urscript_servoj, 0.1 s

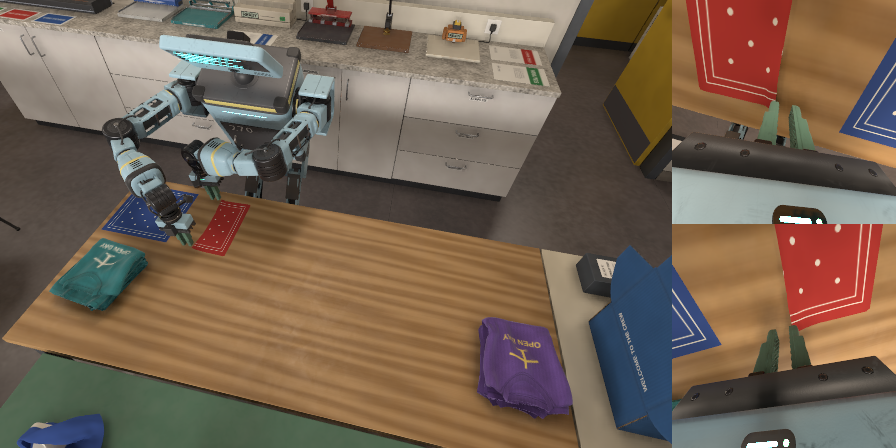R joints 115 25 -98 80 93 -73 -125, 578 -100 830, 1 15 -99, 1 99 15, 16. L joints 115 -9 -101 95 87 -89 105, 340 -100 831, 1 15 -99, -1 -99 -15, 16. Torso joints 386. Base. Camera 1294 546 1865, -66 -11 -74, -20 98 4
servoj([2.0029, 0.4314, -1.7149, 1.4004, 1.6206, -1.2666, -2.1777]) # right
rq_move(219) # right
servoj([2.0025, -0.1646, -1.7564, 1.6630, 1.5249, -1.5529, 1.8248]) # left
rq_move(219) # left
set_torso([0.386])
set_base([0.000, 0.000, 0.0000])

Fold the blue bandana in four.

servoj([2.0626, 0.3933, -1.7361, 1.3970, 1.6270, -1.3431, -2.1391]) # right
servoj([2.0388, -0.1068, -1.7124, 1.7458, 1.5343, -1.5136, 1.8444]) # left
set_base([0.000, 0.000, 0.0001])
